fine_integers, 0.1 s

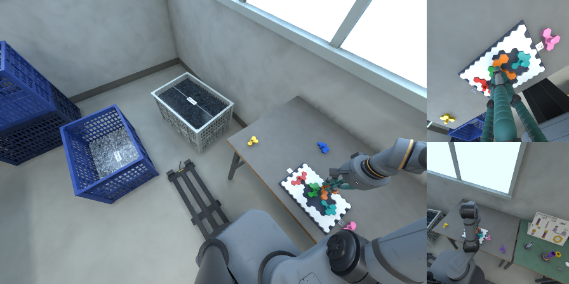R 460 60 871, -1 0 -100, 5 -100 0, 12. Base. Camera -19 222 1504, 30 40 -86, 80 -60 0
45969,5952,87141,-31388,-823,96,1200,0,0,0

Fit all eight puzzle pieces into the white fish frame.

45969,5952,86841,-31442,-824,-11,8,2,-11,0
